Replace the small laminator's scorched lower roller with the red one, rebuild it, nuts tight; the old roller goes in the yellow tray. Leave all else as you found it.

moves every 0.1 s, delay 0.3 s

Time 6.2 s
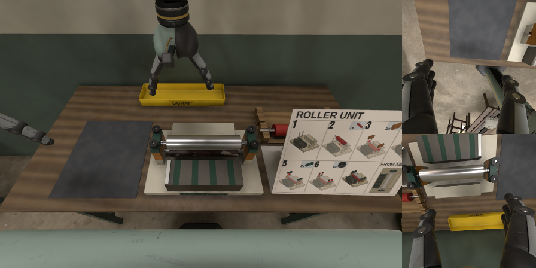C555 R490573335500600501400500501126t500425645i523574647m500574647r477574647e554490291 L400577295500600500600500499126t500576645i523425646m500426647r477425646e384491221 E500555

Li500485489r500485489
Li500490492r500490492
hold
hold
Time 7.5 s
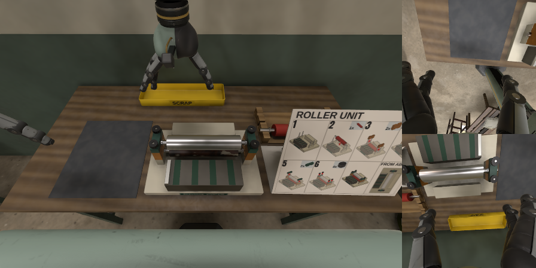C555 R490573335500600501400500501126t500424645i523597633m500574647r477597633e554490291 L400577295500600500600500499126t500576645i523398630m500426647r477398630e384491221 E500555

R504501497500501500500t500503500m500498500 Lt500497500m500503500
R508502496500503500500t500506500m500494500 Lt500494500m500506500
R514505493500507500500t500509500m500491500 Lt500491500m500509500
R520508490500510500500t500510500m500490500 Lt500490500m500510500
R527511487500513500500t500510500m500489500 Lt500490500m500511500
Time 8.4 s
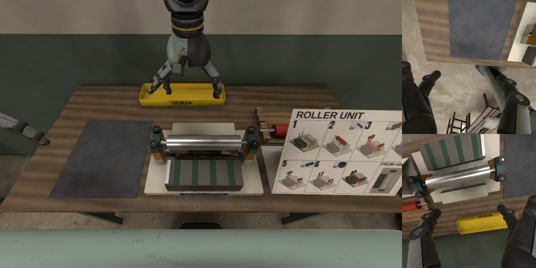C555 R499577331500600501401500516108t500436645i523603629m500561647r477603629e565492293 L401577295500600500600500499108t500564646i523398629m500439647r477398629e384491221 E500555

R536514482500518500500t500507500m500489500e535509497 Lt500493499m500511500
R535514483499517500500t500508500m500489500e535511497 Lt500492499m500511500
R535515483499517500500t500509500m500488500e532506491 Lt500492500m500512500
R534515484500517500500t500509500m500488500e528501486 Lt500491500m500512500
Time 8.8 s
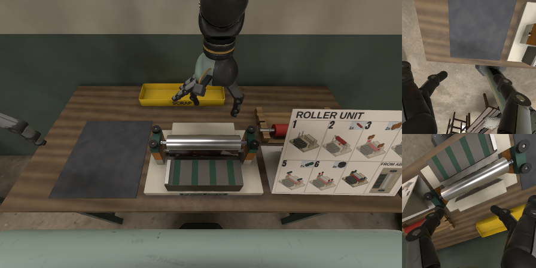C555 R513584324500600501409500541087t500443645i523603629m500548646r477603629e582495293 L400577295501600500600499499087t500557646i523398629m500452647r477398629e384491221 E500555

R531512485500515500500t500509500m500488500e526503488 Lt500491500m500512500
R525510487500512500500t500509500m500495500e522507493 Lt500491500m500505500
R521509490500510500500t500509500m500495500e518508495 Lt500491500m500505500
R514506493500507500500t500509500m500497500 Lt500490500
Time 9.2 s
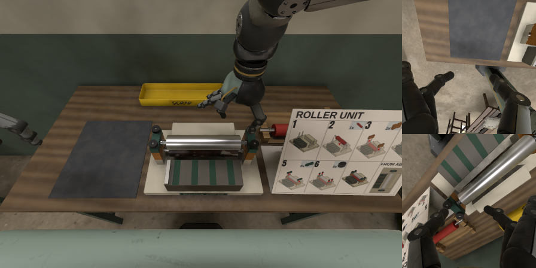C555 R528591317500600500423500564066t500452645i523603629m500535647r477603629e596498289 L400577295501600500600499499066t500548645i523398629m500465647r477398629e383491221 E500555

R508502496500504500500t500511500 Lt500489500
Rt500511499 Lt500492500
R501500498t500509498i500498501m500485496r500498501 Lt500491498i500502502m500516495r500502502
Rt500501500i500499500m500499500r500499500 Lt500499500i500499500m500501500r500499500
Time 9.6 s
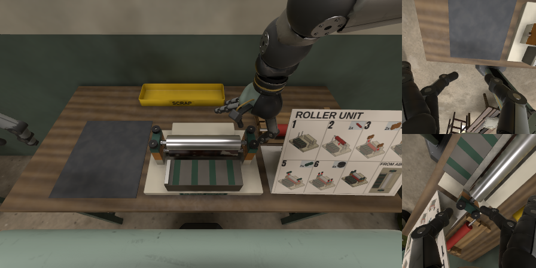C555 R537595313500600501433499575049t500461645i523603629m500527646r477603629e605501286 L400577295500600500600500499049t500539645i523398629m500472647r477398629e383491221 E500555

Rt500502500 Lt500497500
Rt500502501i500502499m500507502r500502499
Ri500501500r500501500
L501499498t500498500
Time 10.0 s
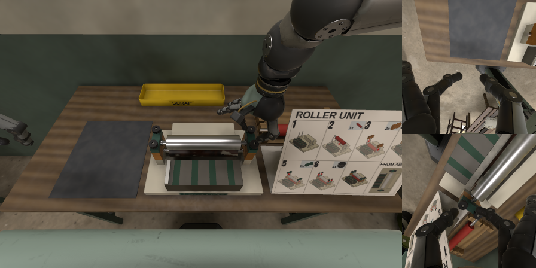C555 R538595312500600500435500576031t500471644i523601630m500519645r477601630e606501286 L400577295500600500600500499031t500530644i523398630m500481645r477398630e383491221 E500555

Ri500499501r500499501 L501498498i500498498r500498498
hold
hold
Ri500501499r500501499
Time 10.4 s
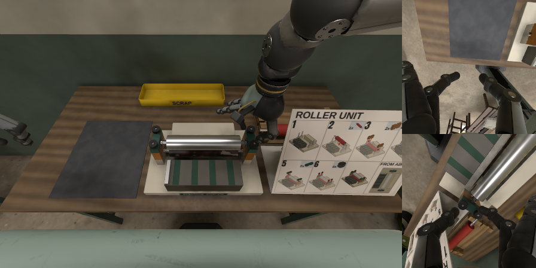C555 R538595312500600500434500576036t500472645i523603629m500525647r477603629e606501286 L400577295500600500600500499036t500528645i523399631m500475647r477399631e383491221 E500555

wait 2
L501500498500499499500
L500500498501498498500
L499501498501496496500
L499502497502495494500
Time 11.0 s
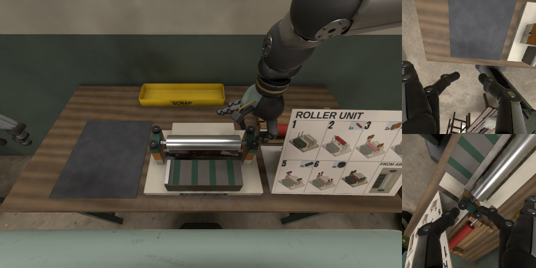C555 R538595312500600500434500576036t500473645i523601630m500526647r477601630e606501286 L400577295501600500600499499035t500528645i523399631m500475647r477399631e384491221 E500555

L499503497502494493500
L500504497502493491500e486520492
L501505498502492489500e483525492
L502506500501492488500e481528493
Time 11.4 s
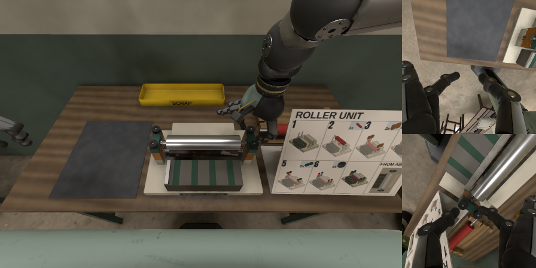C555 R538595312500600500434500576036t500473645i523601631m500526647r477601630e606501286 L400578294508600502600492505035t500528645i523399631m500475647r477399631e381494218 E500555

L504508500501491487500e481531495
L508509501501492486500e481534496
R501499499 L511509503500493485500e480537499
L514510505499494484500e481539504
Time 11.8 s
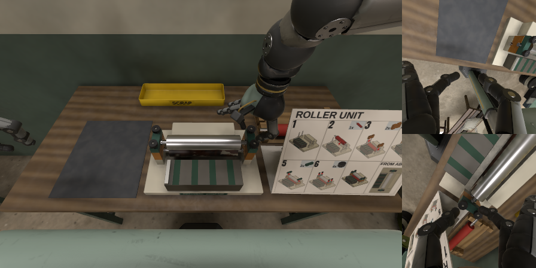C555 R538595312500600500434500576036t500473645i523601630m500526647r477601630e606501286 L400580294524597506595475517035t500528645i523399631m500475647r477399631e374504214 E500555

L518511507498495483500e481542508
L521509509497497483500e482542513
L524508510497498484500e486539518
L527507511496500486500e488537523
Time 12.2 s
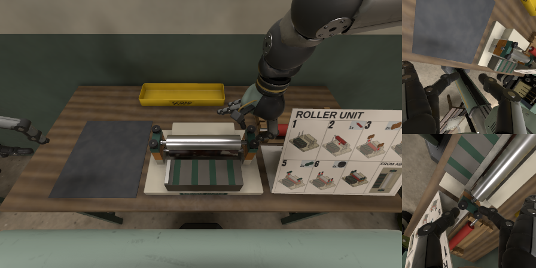C555 R538595312500600500434500576036t500473645i523601630m500526647r477601630e606501286 L406584297546588509584453527035t500528645i523399631m500475647r477399631e365520213 E500555

L530504512495502487500e490533529
L533502512494503487500e494531534
L533501512493504489500e496525537
L534499510493506492500e497520540
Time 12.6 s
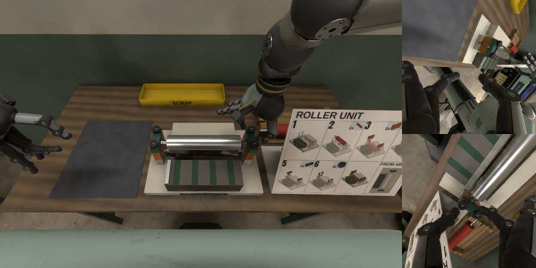C555 R538595312500600500434500576036t500473645i523601631m500526647r477601630e606501286 L417588301565576505571437532035t500528645i523399631m500475647r477399631e359538220 E500555

L534497509493507494500e501517541
L532496508494506496500e503511538
L530495507494506498500e505504537
L527494505494507500500e506497538
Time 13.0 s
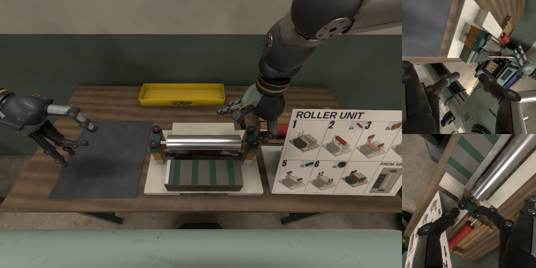C555 R538595312500600500434500576036t500473645i523601630m500526647r477601630e606501286 L431588306576565492563430534035t500528645i523399631m500475647r477399631e357549236 E500555

L525494504494507501500e509495537
L522495503494506503500e510491534
L519495502495505504500e510490530
L516494502496504504500e510487525
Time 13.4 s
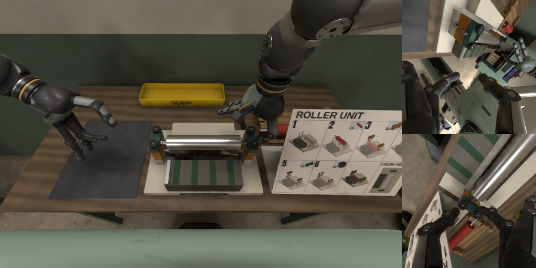C555 R538595312500600500434500576036t500473645i523601630m500526647r477601630e606501286 L443586309576562478565432534035t500528645i523399631m500475647r477399631e359551252 E500555

L514496501497503504500e511487521
L511496500497503505500e509487519
L509496500498502504500e509489515
L507497500499501503500e508492511
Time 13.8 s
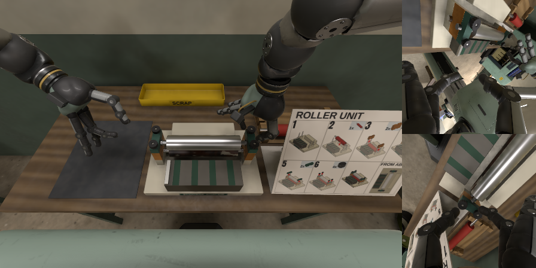C555 R538595312500600500434500576036t500473645i523601630m500526647r477601630e606501285 L451584310570564468571439534035t500528645i523399631m500475647r477399631e363547265 E500555

L505498500499501503500e506493510
L503498499499501502500
hold
hold
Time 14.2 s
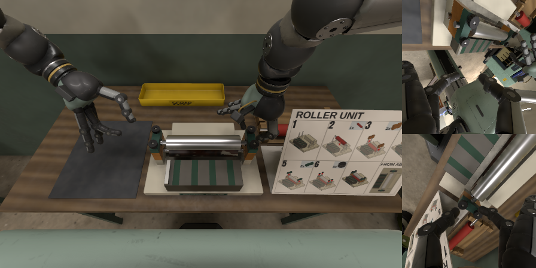C555 R538595312500600500434500576036t500473645i523601631m500526647r477601630e606501285 L454583310565567464576444534035t500528645i523399631m500475647r477399631e367542270 E500555

hold
L503499499501500501500
L505499498501501503500e504493505
L509499498502502506500e505486507
R501500499499500500500 L512498498504502508500e510482510
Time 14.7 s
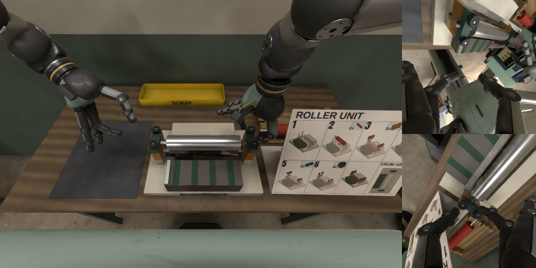C555 R538595312500600500434500576036t500473645i523601630m500526647r477601630e606501286 L454583310564567463576445534035t500528645i523399631m500475647r477399631e368541272 E500555

L515498498505502511500e512477512
L517499498506502513500e516474515
R500499499 L517499498507502515500e520471516
L515499498507502515500e522469515
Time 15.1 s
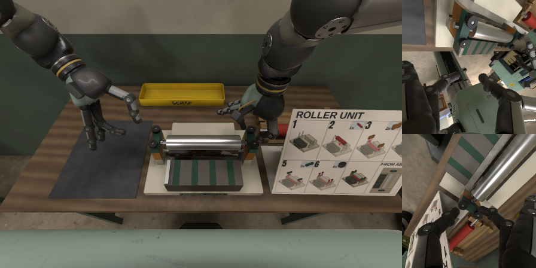C555 R537595312500600499435500576036t500473645i523601630m500526647r477601630e605501286 L458583310557575465582452529035t500528645i523399631m500475647r477399631e370536274 E500555

L512498499508501515500e523468512
L510498500509500515500e524467509
L508499501510500515500e525467506
L506499501510500514500e526466503
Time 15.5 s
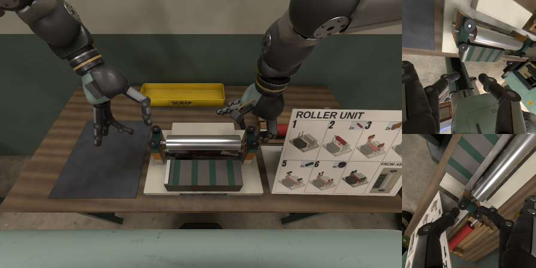C555 R537595312500600499434500576036t500473645i523601630m500526647r477601630e605501286 L464583310538588471592468523035t500528645i523399631m500475647r477399631e378524280 E500555

L503501501510499514500e525468501
L501505502510498513500e524472500
L500511502509499510500e523479501
L499515501507499508500e518488504
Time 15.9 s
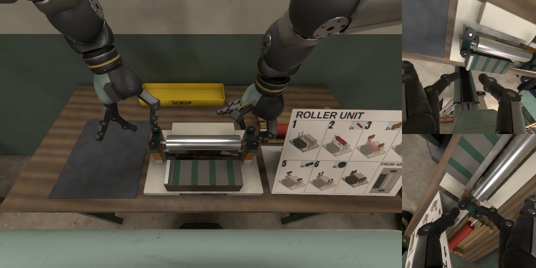C555 R537595312500600499434500576036t500473645i523601630m500526647r477601630e605501286 L467583311517597485597486520035t500528645i523399631m500475647r477399631e388509283 E500555

L499518500505499506500
L499518499504499504500
L499514499
L499508499
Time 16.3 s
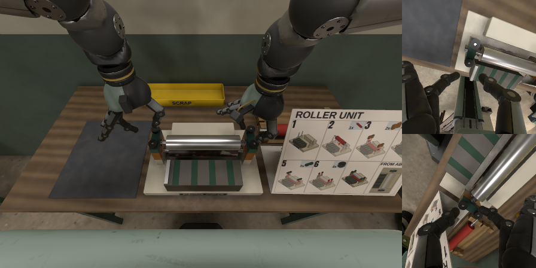C555 R537595312500600499434500576036t500473645i523601630m500526647r477601630e605501286 L466589312502600497598498521035t500528645i523399631m500475647r477399631e397500283 E500555

L500503498
hold
hold
L500500499
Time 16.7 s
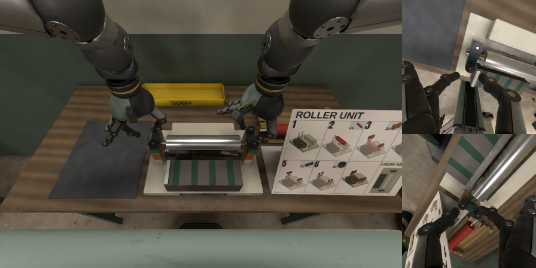C555 R537595312500600499434500576036t500473645i523601630m500526647r477601630e605501286 L466595312500600500598500521035t500528645i523399631m500475647r477399631e399501286 E500555

hold
hold
hold
R499500499 L499499499
hold
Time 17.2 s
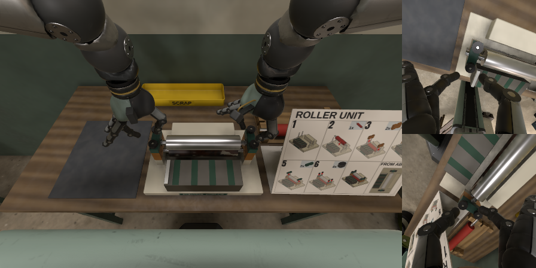C555 R537595312500600499434500576036t500473645i523601631m500526647r477601630e605501286 L466595312500600500598500521035t500528645i523399631m500475647r477399631e399501286 E500555

hold
L500500499
hold
hold
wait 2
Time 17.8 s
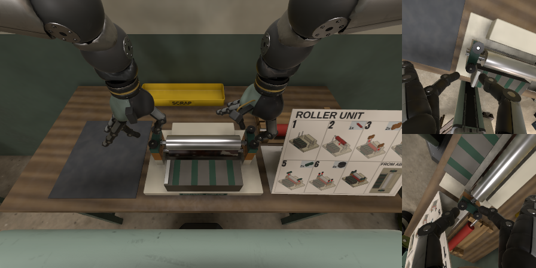C555 R537595312500600499434500576036t500473645i523601630m500526647r477601630e605501286 L466595312500600500598500521035t500528645i523399631m500475647r477399631e399501286 E500555

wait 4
R507510498 L502509497
R514520497 L504519496
R516525497 L504523496
R514524498t500502500m500498500 L503521497t500498500i500498498m500502500r500498498
R508521498t500506500m500495500e503509505 L502518497t500495500m500506500e505506509
R502516498m500495500 L500514497t500492500
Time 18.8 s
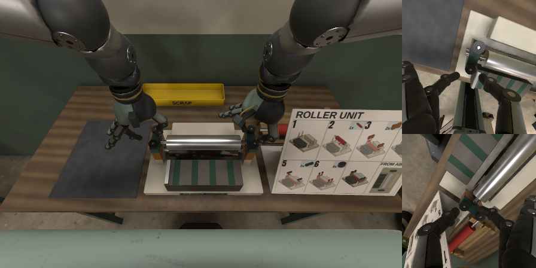C555 R540599312500600499434500576036t500473645i523601630m500526647r477601630e607504287 L467599312500600500598500521035t500528645i523399631m500475647r477399631e400503289 E500555

R500509498t500506500m500495500 L499507498t500495500i500498498m500506500
Rt500506500m500495500 Lt500495500m500506500
Rt500500499m500495500 L500500499t500494498i500498498m500510497r500498498
Rt500514495i500499500m500479492r500499500 Lt500480492i500501500m500530485r500501500
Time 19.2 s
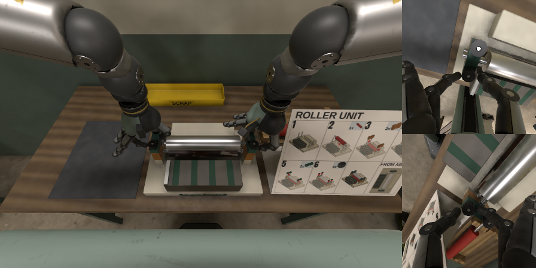C555 R543609311500600499435501576028t500476645i523601630m500522647r477601630e609508288 L467607311500600500598500521028t500524645i523400631m500479647r477400631e401506292 E500555

Rt500527487i500497502m500461478r500497502 Lt500469483i500503503m500545470r500504503
Rt500534482i500494505m500455469r500494505 Lt500470484i500506504m500543471r500506505
Rt500531484i500494504m500459473r500494504 Lt500471485i500506504m500542473r500505504
R500499499500495500500t500530485i500496503m500459475r500496503 L500499499500495500500i500506504m500542474r500504502
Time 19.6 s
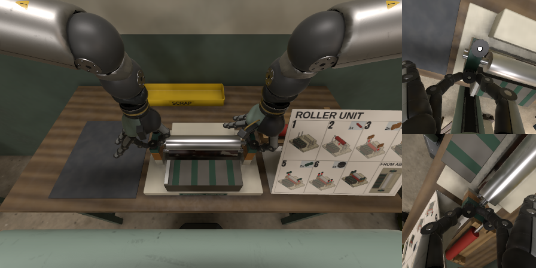C555 R544609311500600499435500576023t500479645i523599632m500519647r477599632e609509289 L467608311500600500598500521020t500520644i523402633m500482646r477402633e401507292 E500555

R500498499500488500500i500497502r500497502 L500498499500488500500i500507504r500503502
R499498499500482500500i500499501r500499501 L500498499501482500500i500507504
R499499499501478500500 L500499499501478500500t500472486i500507504r500506503
R500499499501474500500e497496499 L500499499500474500500i500507504r500505503
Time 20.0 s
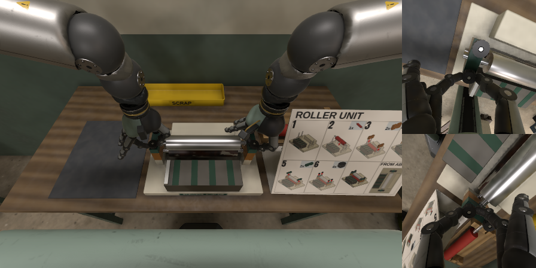C555 R544610311500600499430500572020t500480644i523590640m500518646r477590640e609509289 L467608311500600500596500527019t500519644i523409638m500483646r477410639e401507293 E500555

R500498499500469500500 L500499499500469500500i500507504
R500499499500466500500 L500499499500466500500r500505502e500501501
R500499499500464500500 L500499499500464500500
R499498498500464500500 L500499498501464500500
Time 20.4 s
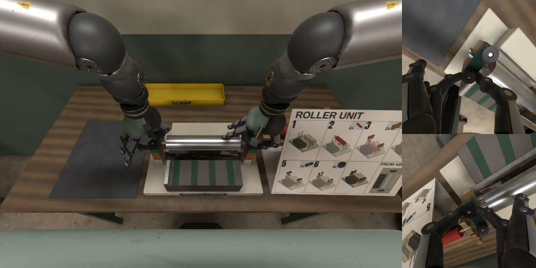C555 R543610311500600500410500543020t500480644i523589640m500518646r477589640e609508289 L467608311500600500581500559019t500519644i523417643m500483646r477414642e401508293 E500555

R499499499500466500500t500528486m500460476e497496500 L499499498501466500500i500501500r500504502
R500499499500478500500 L499499498500478500500
hold
hold
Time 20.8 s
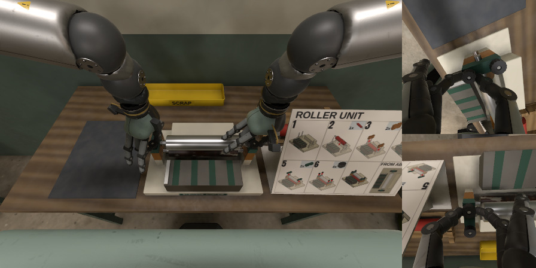C555 R543610311500600500400500491020t500480644i523589640m500518646r477589640e608507288 L467608311500600500539500592019t500519644i523421645m500483646r477419644e401509293 E500555

hold
R500499498500478500500 L500499498500478500500
R500499498500455500500e497497499 L500499498501456500500e499502501
R500499498500448500500 L500499498501448500500
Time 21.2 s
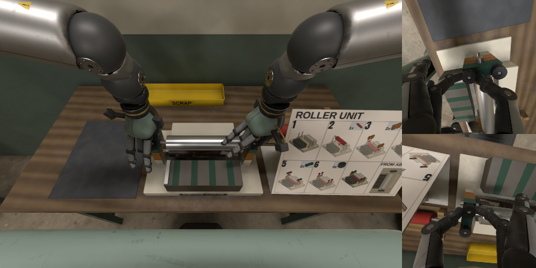C555 R544610311500600500402500478020t500480644i523589640m500518646r477589640e608506288 L467608311500600500527500596019t500520644i523422645m500483646r477422645e400510294 E500555

R500498498501447500500e497495498 L500499498500447500500e499503501
R500498498500447501500 L500499498500447500500
R500499498500447501500t500522490m500468483e498496499 L500498498501447500500t500478491m500533483
R500499498500447500500t500508497m500488496 L500499497501447500500t500492498m500512496
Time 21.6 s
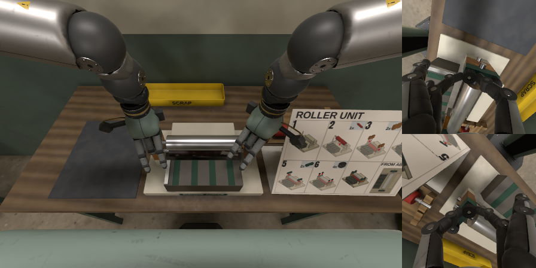C555 R544609311501600500434500425020t500480644i523589640m500518646r477589640e607505287 L468608311500600500465500594019t500520644i523422645m500483646r477422645e400510294 E500555

R500498498501450500500t500499500m500500501 L500499497500450500500t500501500m500500501
R500499498500469500500m500501500 L500499498500469500500m500499500e500502501
R500499499500492500500 L500499498500492500500t500500499
R500499499500519500500t500500499m500500499e499500500 L500499498500520500500t500500499m500500499
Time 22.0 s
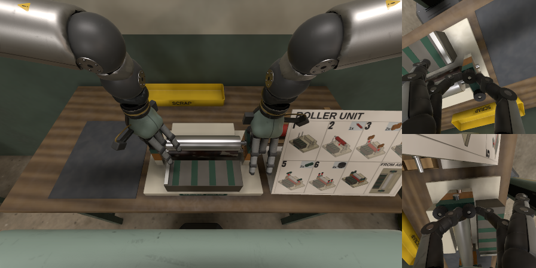C555 R544610311500600500508500400022t500479644i523589640m500519646r477589640e607503286 L468608311500600500409500541021t500521645i523422645m500483646r477422645e399512295 E500555

R500499499500541500500t500498499m500502499 L500500498500541500500t500502499m500498499
R500499499500550500500t500495500i500504497m500506500r500504497 L500500499500549500500t500505500i500492496m500493500r500492496e502496499
R500500499500551500500t500493500i500507495r500507495 L500499499500550500500t500506500i500486492m500492500r500486492
R500500499500551499500t500495501e499502503 L501499499500551500500i500486492m500495501r500484491
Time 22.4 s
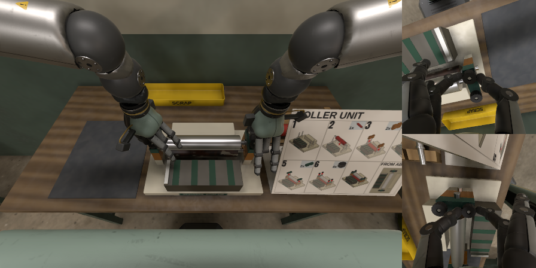C555 R544609311500600500505500400025t500478644i523589640m500520646r477589640e607503286 L467608311500600500410500544025t500523644i523422645m500481646r477422645e399512295 E500555

R500500499500550499500t500498500i500507494r500507494 L500499499499551500500t500502500i500487491r500485490
R499499499500550500500i500505495r500505495 L499499499499551500500i500489492r500488491e503495499
R500499499500551500500i500506494r500506494 L499499499500550500500t500499501i500491493
R501499499500551499500i500508493r500508493e501502502 L500499499501551500500r500495496
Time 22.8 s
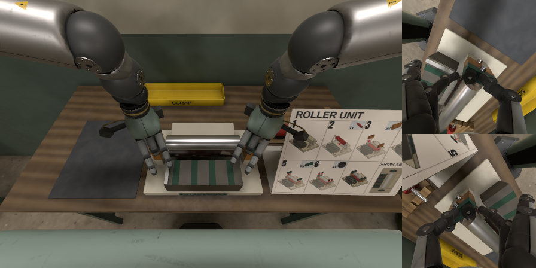C555 R543609311500600500434500425036t500472645i523595636m500526646r477595636e607505287 L467608311500600500466500594037t500528644i523409638m500474647r477408637e399511294 E500555

R500499499500551499500 L500500499500551500500i500496497
R499499499500551500500i500507494r500507494 L500500499500551500500e503496499
R500500499500551500500i500503497m500499500r500503497 L500499499500550500500t500498500m500502500
R501500499500551499500t500504500m500495500e500504503 L500499499500551500500t500495500m500506500
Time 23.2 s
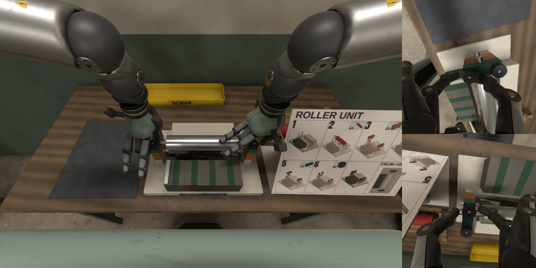C555 R544609311501600500400501492036t500472644i523598633m500526646r477598633e608506288 L467608311500600500541500591037t500528645i523399630m500474647r477398630e400509293 E500555

R500499499500547499500 L500499499500547500500t500494500
R499499499501530500500 L500499499500530500500m500506500
Rt500504500m500496500 L500499499500510500500t500491498i500502501m500512496r500501501
R501499499500501500500 Lt500484494i500505504m500523490r500504504
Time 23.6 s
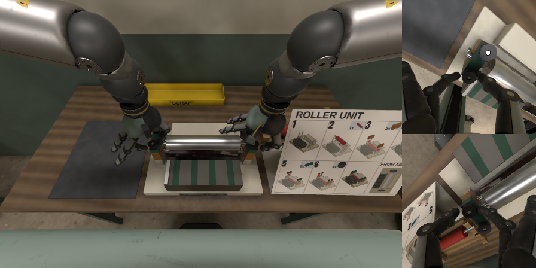C555 R544609311501600499423501563033t500473644i523602629m500524646r477602629e609508289 L467608311500600500593500538031t500525645i523397629m500477647r477398630e401507293 E500555

Ri500500501m500495499r500500501 Lt500487495i500506505m500520492r500508506
R500499499500500500500t500511497i500496504m500482494r500496504 Lt500489496i500506505m500517494r500507506
Rt500517494i500494505m500473488r500494505 Lt500490497i500506505m500515495r500506505
Ri500492506r500492506 Lt500491497i500506505r500507505
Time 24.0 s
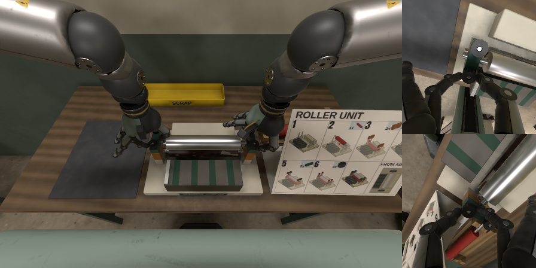C555 R544609311500600500435500576025t500477644i523603629m500520647r477602629e609509289 L467608311500600500598500521022t500521645i523400631m500481646r477400631e401507293 E500555

Rt500514495i500493505m500478491r500493505 Li500507505m500514495r500506504
Rt500511496i500493505m500483493r500493505 L500498499i500507504
Rt500509497i500493504m500486495r500493504 Li500504503m500513496r500504503
Rt500507498i500493504m500488496r500493504 Lt500492498i500505503r500505503
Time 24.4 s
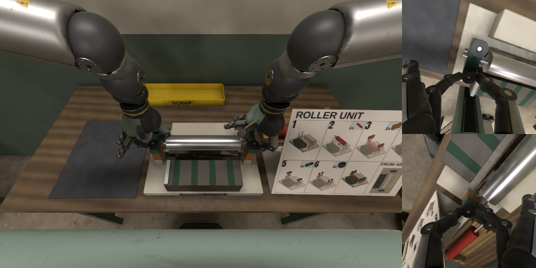C555 R544609311500600500435500576020t500479644i523596635m500517646r477596635e609509289 L467608311500600500598500522022t500521645i523407637m500481646r477409638e401507293 E500555

Rt500506498i500493504m500489496r500493504 Li500505503r500504502
Rt500505499i500493504m500490497r500493504 Li500502501m500513496r500501500
R500500499500489500500t500504499m500492497 L500499499500489500500t500493498i500501500m500511497r500501500
R500500499500468500500i500495503m500492498r500495503e497496499 L500499499500469500500t500494498i500501500m500509497r500503501e500500501
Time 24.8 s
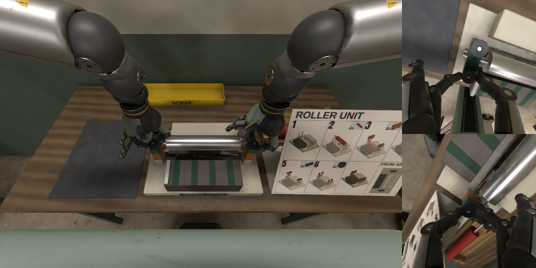C555 R544609311500600500435500576021t500479644i523588640m500518646r477588640e609509289 L467608311500600500598500522023t500521645i523413641m500481646r477414642e401507293 E500555

R500500498500454500500t500504499i500499501m500493498r500499501 L500499499501454500500t500495499m500507498
R500499498500449500500i500502499m500494498r500502499 L500499498501449500500t500497499m500506498r500501500
R500500499500449501500t500503499i500503498r500503498e498496499 L500499498500449500500i500497498m500504499r500496498e499504502
R500500499500449501500i500504498m500494498r500504498 L500499499500449500500t500497499i500494496m500503499r500493496
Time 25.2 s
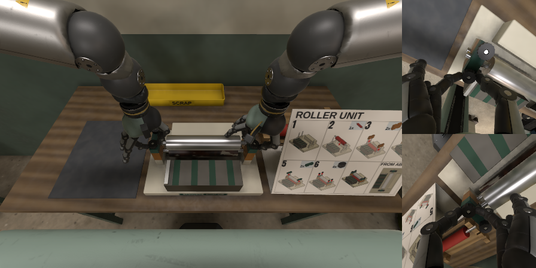C555 R543609311500600500415501552022t500479645i523581643m500518646r477581643e609508289 L467608311500600500587500550023t500521645i523416643m500481647r477417643e401507293 E500555

R500499498500448500500i500504498r500504498 L500499499500448500500t500498499i500492495m500502499r500491495
R500500498500449500500t500504499i500502499m500492498r500502499e497496499 L500499499500449500500i500492495r500492495e499504502
R500500499500450500500t500505499i500499500r500499500 L500499499500450500500i500493496r500493496
R500499498500450500500i500497501m500491497r500497501 L500499498501450500500t500496499i500496498m500505499
